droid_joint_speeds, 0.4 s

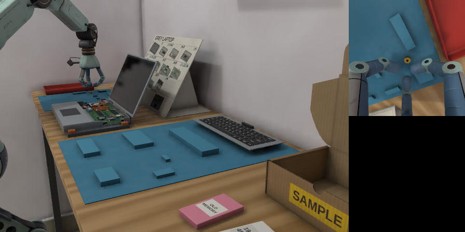R joints -43 41 73 -9 60 15, 427 404 30, 0 -2 -100, 85 53 -2, 20, tips 0 -21 131, 14 8 131, -14 8 131. Torso joints 210. Base. Camera 100 -1183 345, 41 87 -28, 90 -43 -2

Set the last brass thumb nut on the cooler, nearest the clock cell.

[0.00, 0.01, 0.01, 0.03, -0.05, 0.07, 0.83, 0.000, 0.000, 0.002, 0.006, 0.004, 0.004, -0.006, 0.003, 0.004, 0.000, 0.000, 0.000, 0.000]
